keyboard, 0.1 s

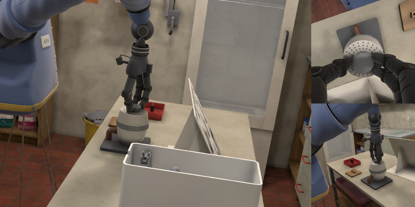R -10 552 1722, 0 100 0, 45 0 89, 37, tips 0 -32 176, 15 27 178, -15 28 178. Camera 1493, 3 30 95, 99 -11 0

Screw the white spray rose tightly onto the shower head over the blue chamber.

> x15
